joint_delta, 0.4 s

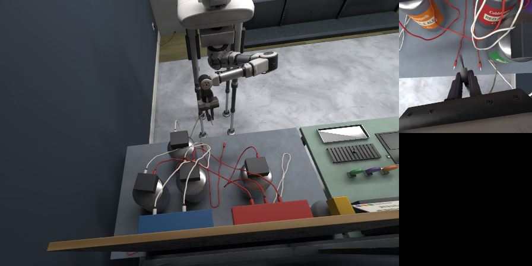R joints -51 109 77 129 -93 -87 -90, 649 -99 1031, 33 5 -94, 16 -99 0, 15. Torso joints 639. Base. Camera 1307 -138 1910, -54 -3 -84, 8 99 -9

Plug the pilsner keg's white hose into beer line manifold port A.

R523495430413521467639486 T498 B500500500
